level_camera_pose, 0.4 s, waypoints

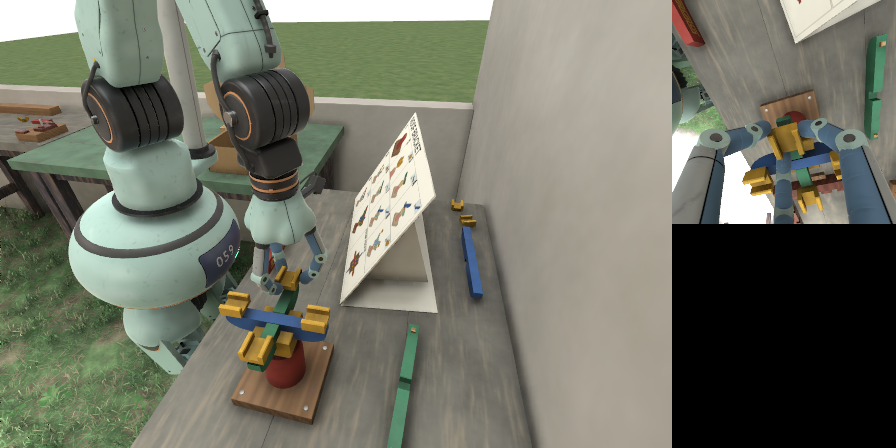R -83 356 376, -1 100 1, 48 1 -88, 34, tips 0 -25 147, 21 12 146, -22 12 146. Base. Camera 527, -1 57 82, 100 3 0
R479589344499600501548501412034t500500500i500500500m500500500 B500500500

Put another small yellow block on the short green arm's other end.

R479591344499600501548501412019t500509497i491493496m509493496
